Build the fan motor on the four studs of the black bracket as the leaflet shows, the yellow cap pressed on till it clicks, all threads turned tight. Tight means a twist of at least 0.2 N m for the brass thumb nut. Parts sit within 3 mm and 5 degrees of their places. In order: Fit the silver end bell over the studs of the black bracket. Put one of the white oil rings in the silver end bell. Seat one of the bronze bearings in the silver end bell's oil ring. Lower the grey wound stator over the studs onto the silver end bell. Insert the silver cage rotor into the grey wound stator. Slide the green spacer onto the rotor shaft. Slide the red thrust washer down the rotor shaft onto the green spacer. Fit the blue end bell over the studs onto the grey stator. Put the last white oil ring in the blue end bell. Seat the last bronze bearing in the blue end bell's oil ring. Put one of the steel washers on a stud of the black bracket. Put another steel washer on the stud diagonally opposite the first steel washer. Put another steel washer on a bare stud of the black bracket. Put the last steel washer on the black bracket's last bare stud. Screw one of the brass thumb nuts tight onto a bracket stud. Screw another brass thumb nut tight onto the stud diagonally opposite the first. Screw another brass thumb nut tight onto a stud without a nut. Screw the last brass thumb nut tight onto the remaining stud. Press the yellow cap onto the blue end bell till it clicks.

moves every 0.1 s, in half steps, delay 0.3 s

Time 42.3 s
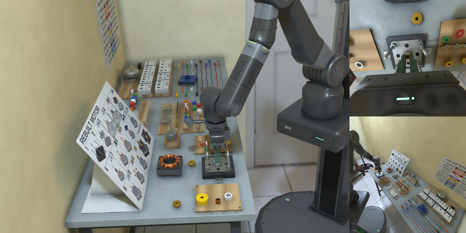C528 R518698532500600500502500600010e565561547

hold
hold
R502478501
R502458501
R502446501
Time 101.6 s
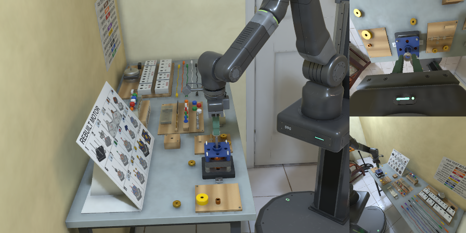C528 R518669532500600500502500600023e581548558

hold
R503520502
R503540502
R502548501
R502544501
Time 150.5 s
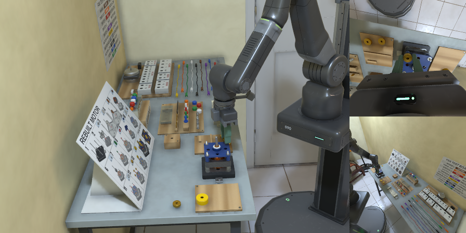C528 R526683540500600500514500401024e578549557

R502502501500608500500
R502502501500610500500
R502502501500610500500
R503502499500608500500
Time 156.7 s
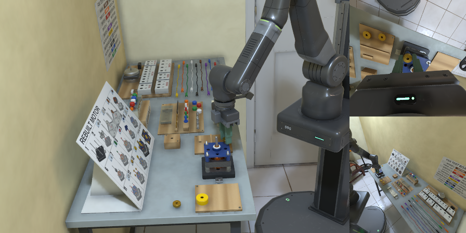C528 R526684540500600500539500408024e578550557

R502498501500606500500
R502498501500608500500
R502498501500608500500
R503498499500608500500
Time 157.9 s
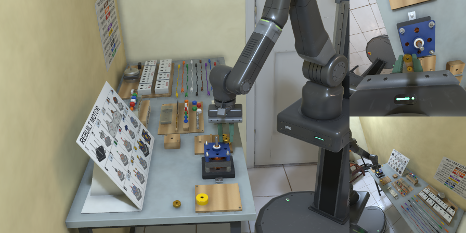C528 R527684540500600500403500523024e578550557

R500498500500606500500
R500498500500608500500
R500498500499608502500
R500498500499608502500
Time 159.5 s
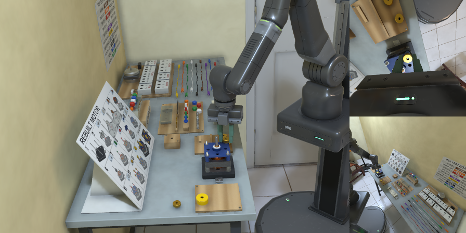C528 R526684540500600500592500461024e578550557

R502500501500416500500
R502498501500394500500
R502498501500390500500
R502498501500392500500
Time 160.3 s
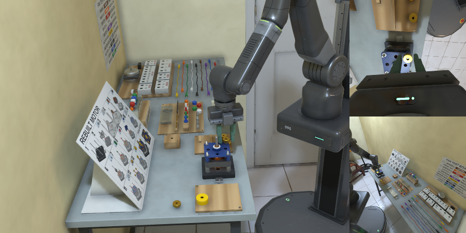C528 R526684540500600500597500523032e578550557

R502500501500392500500
R502498501500392500500
R502498501500390500500
R502498501500390500500
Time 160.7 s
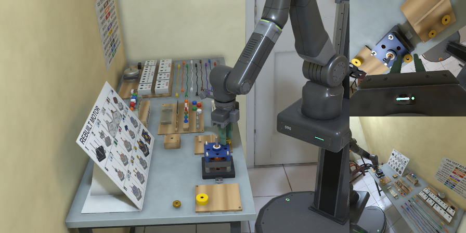C528 R526684540500600500548500588032e578550557

R502500501500392500500
R502500501500392500500
R502498501500392500500
R502498501500392500500
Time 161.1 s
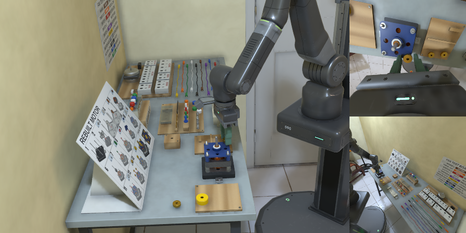C528 R526684540500600500467500594032e578550557

R502498501500392500500
R502500501500390500500
R502500501500390500500
R502498501499392502500
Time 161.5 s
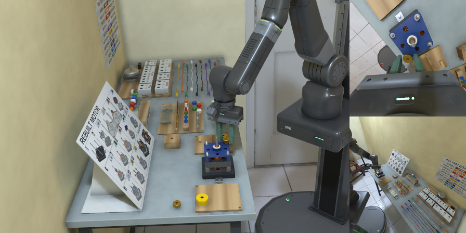C528 R526684540500600500408500539032e578550557

R502498501499392502500
R502498501500392500500
R502498501502392501500
R502500501500392500500
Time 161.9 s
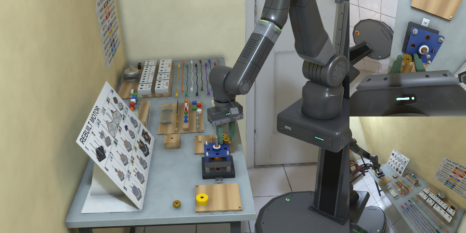C528 R526684540500600500409500457032e577550557

R503500499500390500478
R502498501500390500500
R502498501500400500500
R502498501499438502500
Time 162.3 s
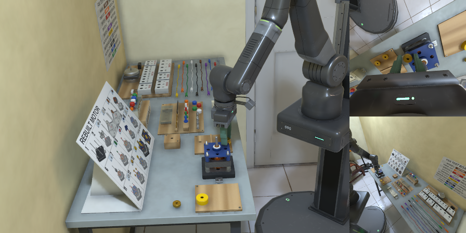C528 R526684540500600500471500404032e577550557

hold
hold
R502500501500500500500
hold
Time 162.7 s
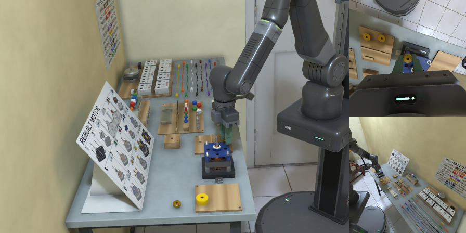C528 R526684540500600500538500408024e578550557

hold
R502500501500546500500
R502500501500592500500
R502500501500606500500
R502500501498606499500
R502500501498608499500
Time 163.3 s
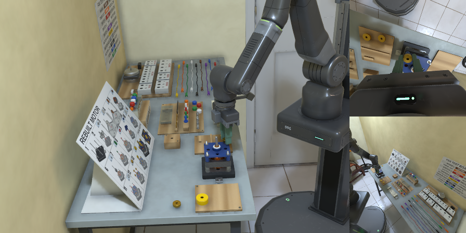C528 R526684540499600500526500403023e578550557

R502500501500608500500
R502500501500608500500
R502500501500608500500
R502500501500606500500
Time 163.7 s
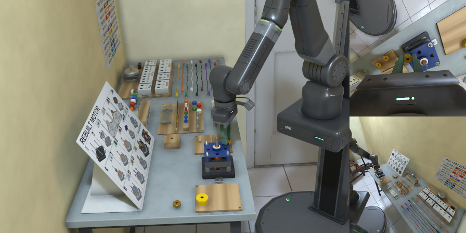C528 R526684540500600500447500415023e578550557

R502500501500606500500
R502500501500608500500
R502500501500608500500
R502500501500608500500
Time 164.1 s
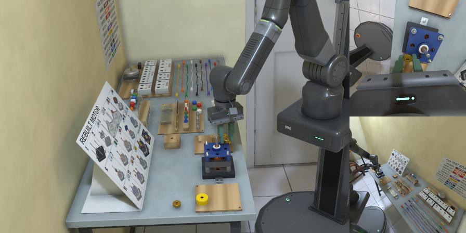C528 R526684540500600500402500482023e578550557

R502500501500608500500
R502500501500606500500
R502500501500606500500
R502500501500608500500
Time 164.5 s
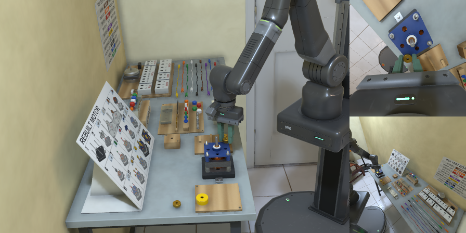C528 R527684540500600500420500560023e578550557

R502500501500608500500
R502500501500608500500
R502500501500608500500
R502500501500608500500
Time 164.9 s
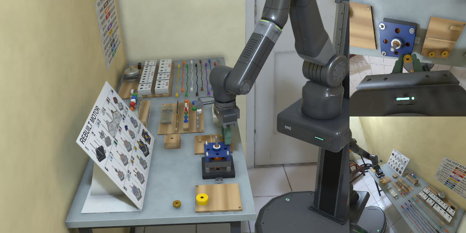C528 R527684540500600500490500599023e578550557

R502500501500606500500
R502500501500606500500
R502500501500608500500
R502500501500608500500
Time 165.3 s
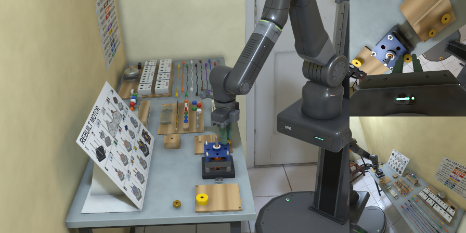C528 R527684540500600500567500575023e577550557

R502500501500608500500
R502500501500608500500
R502500501500600500510
R502500501500568500508
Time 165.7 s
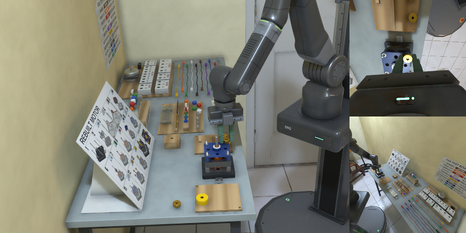C528 R527684540500600500600500502023e577550557

hold
R502500501500468500500
R502500501500416500500
R502498501500394500500
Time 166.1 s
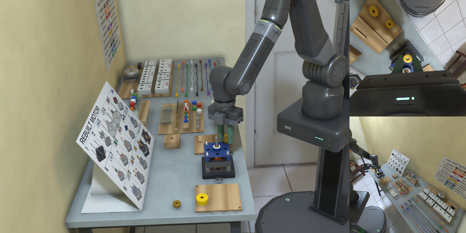C528 R526684540500600500578500437023e577550557

R502498501500392500500
R502498501500392500500
R502500501500390500500
R502500501499390502500
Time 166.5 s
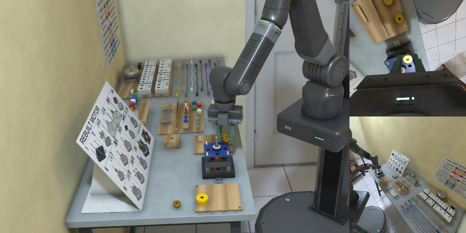C528 R527684540500600500598500482031e577550557

R502498501500392500500
R502498501500392500500
R500500500500392500500
R502498501500392500500
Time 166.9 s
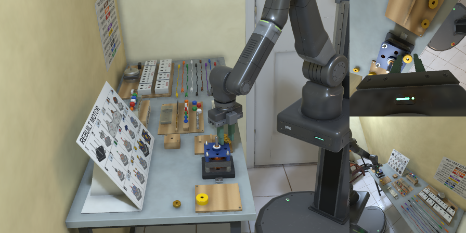C528 R526684540500600500579500561031e577550557

R503498499500392500500
R502498501500390500500
R502500501500390500500
R502500501500392500500
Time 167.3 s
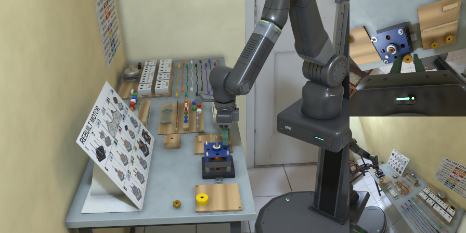C528 R526684540500600500508500600031e577550557

R502498501500392500500
R502498501500392500500
R502498501500392500500
R502500501499392502500
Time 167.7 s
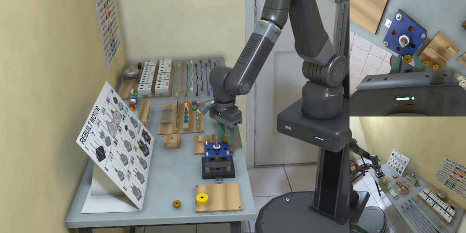C528 R526684540500600500431500573031e577550557

R502500501499390502500
R502498501502390501500
R502498501502392501500
R502498501500392500500
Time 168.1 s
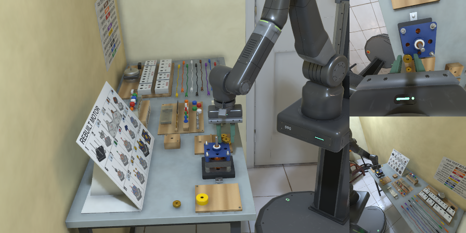C528 R526684540500600500400500498031e577550557

R502498501500392500500
R502498501500392500500
R502500501500392500478
R502500501500392500500
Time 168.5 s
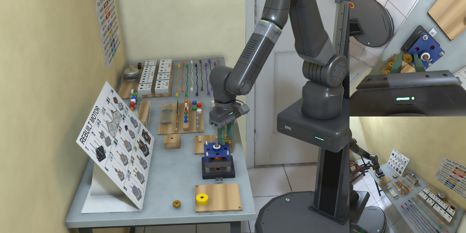C528 R526684540500600500435500424031e577550557

R502498501500398500500
R502498501500436500500
hold
hold
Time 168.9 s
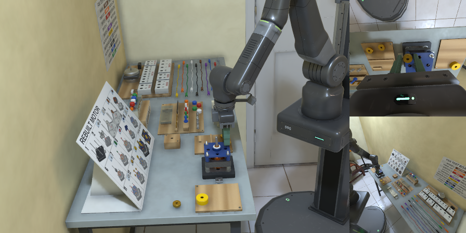C528 R526684540500600500512500401031e577550557

hold
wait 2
R502500501500546500500
R502500501500592500500
R502500501500606500500
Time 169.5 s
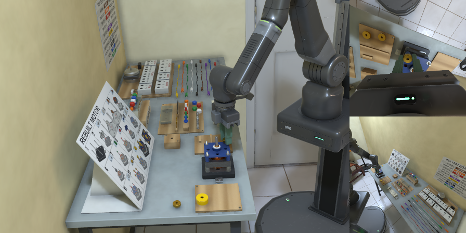C528 R526684540500600500539500408023e577550557

R502500501499606502500
R502500501499606502500
R502500501500608500500
R502500501498608499500
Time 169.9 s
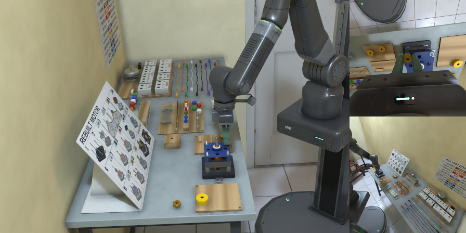C528 R526684540500600500485500401023e577550557

R502500501500608500500
R502500501500608500500
R502500501500606500500
R502500501500606500500
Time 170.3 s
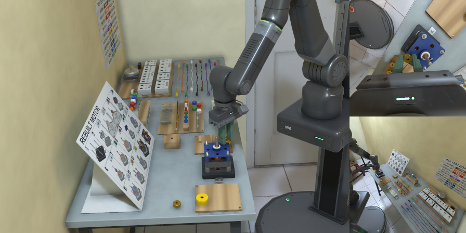C528 R526684540500600500417500444023e577550557

R502500501500608500500
R502500501500608500500
R502500501500608500500
R502500501500608500500
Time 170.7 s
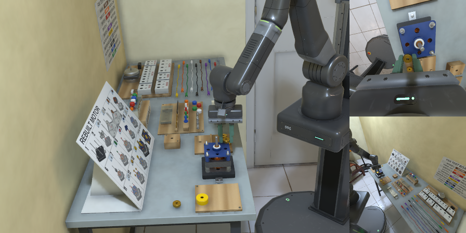C528 R527684540500600500403500522023e577550557

R502500501500608500500
R502500501500608500500
R502500501499606502500
R502500501499606502500
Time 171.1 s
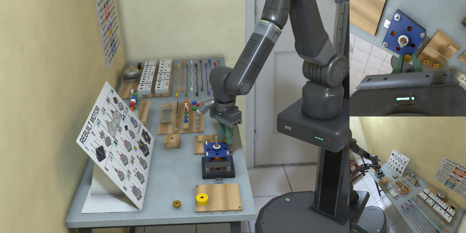C528 R527684540500600500451500587023e577550557

R502500501500608500500
R502500501500608500500
R502500501500608500500
R502500501500608500500
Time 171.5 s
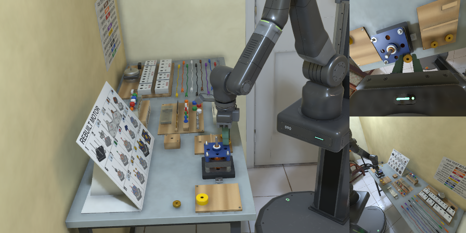C528 R527684540499600500530500595023e577550557

R502500501500606500500
R502500501500606500500
R502500501500608500500
R502500501499608502500
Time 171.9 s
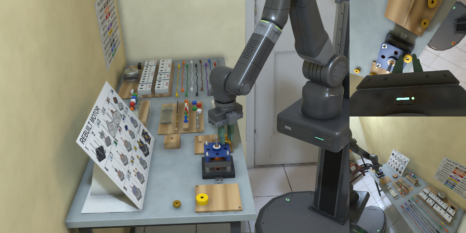C528 R527684540500600500591500542023e577550557

R502500501499602502510
R502500501500570500508
hold
R502500501500466500500
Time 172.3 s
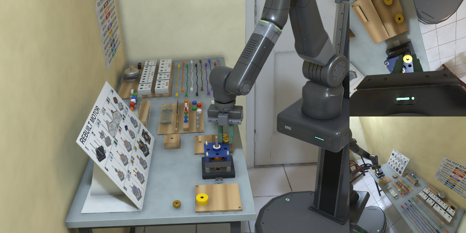C528 R526684540500600500592500462023e577550557

R502500501500416500500
R502500501500394500500
R502498501500390500500
R502498501500392500500
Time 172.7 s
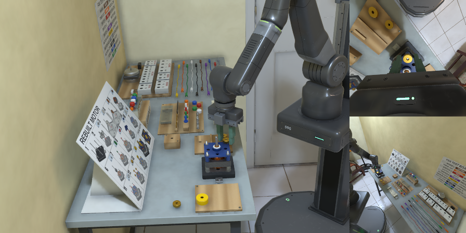C528 R526684540500600500583500445032e577550557

R502498501500392500500
R502498501500392500500
R502498501500392500500
R502500501500390500500
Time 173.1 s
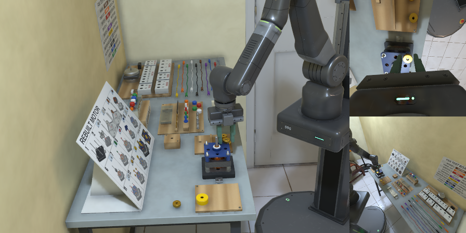C528 R526684540500600500597500523031e577550556

R502500501500390500500
R502498501500392500500
R502498501500392500500
R502498501500392500500
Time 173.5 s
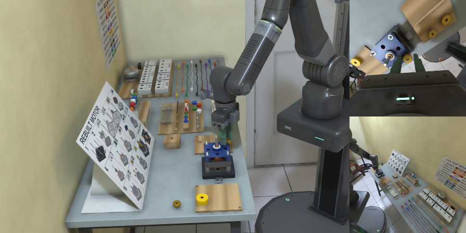C528 R526685540500600500548500588031e577550556

R502500501500392500500
R502500501500392500500
R502498501500390500500
R502498501500390500500
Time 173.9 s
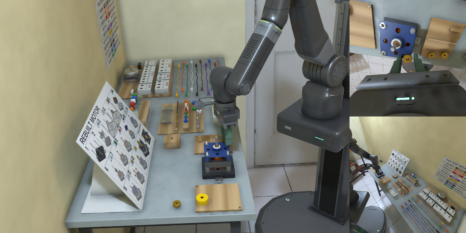C528 R527684540500600500467500594031e577550557

R502498501500392500500
R502500501500392500500
R502500501500392500500
R502498501501392503500
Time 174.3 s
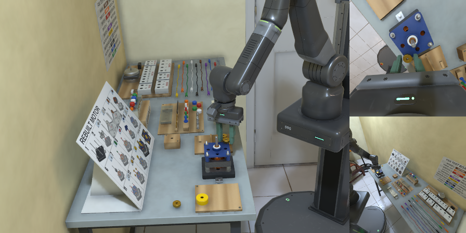C528 R526684540500600500408500538031e577550557

R502498501499392502500
R503498499500390500500
R500500500500390500500
R502500501500392500500
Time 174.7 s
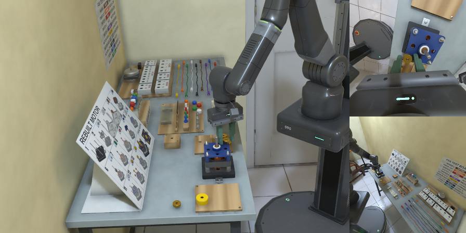C528 R526685540500600500410500457031e577550557

R502498501500392500478
R502498501500392500500
R502498501500400500500
R502498501499438502500
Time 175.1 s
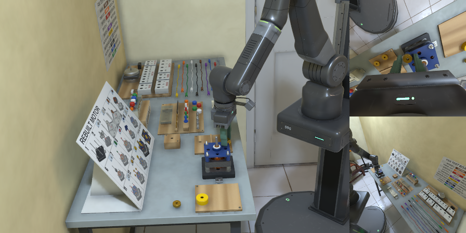C528 R526685540500600500471500404031e577550557

R502498501499478502500
hold
hold
R502500501
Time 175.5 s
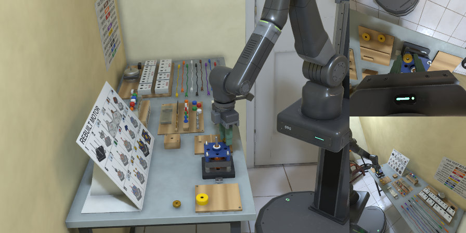C528 R526684540500600500538500408031e577550557

hold
hold
R502500501500546500500
R502500501500590500500
R502500501500604500500
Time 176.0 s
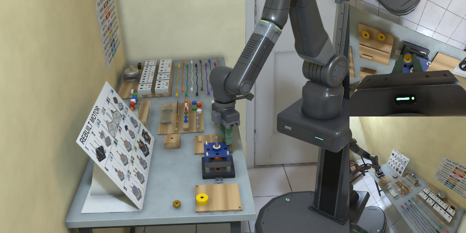C528 R526684540500600500540500408024e577550557

R502500501500606500500
R502500501500606500500
R502500501500604500500
R502500501500604500500
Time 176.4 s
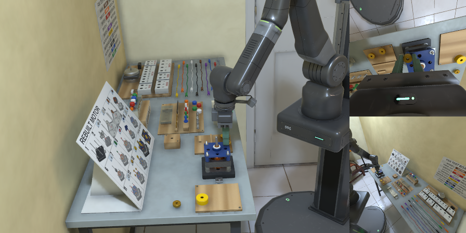C528 R526684540500600500476500403024e577550557

R502500501500600500500
R502500501500576500500
R502500501500550500500
R502500501500538500500
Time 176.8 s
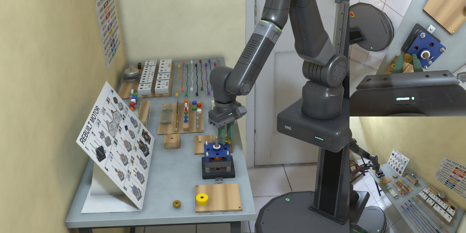C528 R526684540500600500414500449024e577550557

R502500501500534500500
R502500501500534500500
R502500501500534500500
R502500501500536500500
